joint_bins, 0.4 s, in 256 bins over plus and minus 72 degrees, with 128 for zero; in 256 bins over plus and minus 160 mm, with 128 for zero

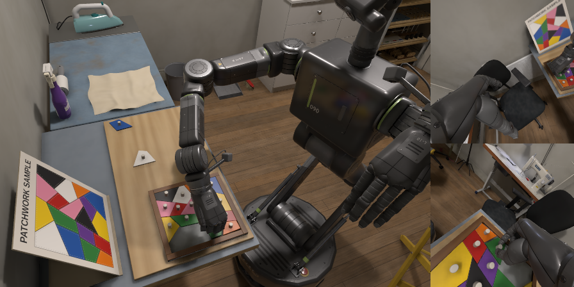R joints 88 21 -98 76 110 -49 -39, 517 20 41, 0 0 -100, 11 99 0, 1, tips 15 35 124, 16 58 126, 7 44 67, -10 41 60, -22 40 53. L joints 121 63 -68 113 92 -105 50, 389 282 396, 0 0 -100, -100 0 0, 96, tips 15 12 123, 21 -106 124, 4 -106 125, -13 -107 122, -28 -104 102. Torso joints 283. Camera 810 354 819, -45 -55 -71, -80 60 5

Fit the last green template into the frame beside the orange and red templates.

128 128 128 129 127 129 129 0 128 128 128 128 128 128 128 128 128 128 128 128 128 128 128 128 128 128 128 128 128 128 255 128 128 128 128 128 128 128 128 128 128 128 128 128 128 128 128
